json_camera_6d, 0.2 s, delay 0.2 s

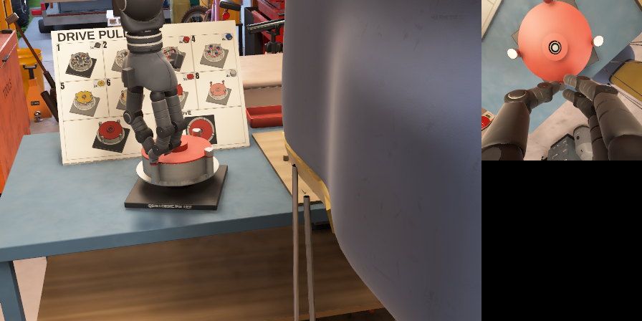R -157 -28 1054, 3 91 42, 77 25 -59, 4, tips 0 -14 176, 15 13 178, -15 13 178. Camera 534, -2 -91 -42
{"arm": {"position": [-0.157, -0.028, 1.054], "rotation": [0.638, -0.338, 0.692, 0.770, 0.248, -0.588], "gripper": 0.004, "thumb": [0.000, -0.014, 0.176], "index": [0.015, 0.013, 0.178], "middle": [-0.015, 0.013, 0.178]}}

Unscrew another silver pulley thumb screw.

{"arm": {"position": [-0.155, -0.026, 1.050], "rotation": [0.996, -0.063, 0.058, 0.079, 0.415, -0.906], "gripper": 0.005, "thumb": [0.000, -0.014, 0.176], "index": [0.015, 0.013, 0.178], "middle": [-0.015, 0.013, 0.178]}}
